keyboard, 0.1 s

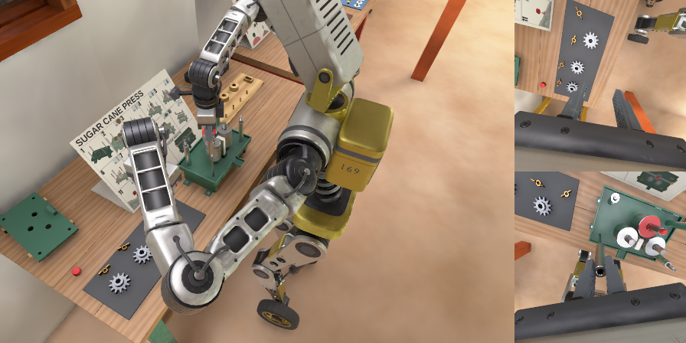R -106 699 679, -1 100 1, -5 -1 100, 16. L -198 668 436, 0 100 0, 92 0 -39, 42. Base. Camera 975, 4 79 61, 100 -5 0

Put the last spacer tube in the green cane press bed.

R> x16
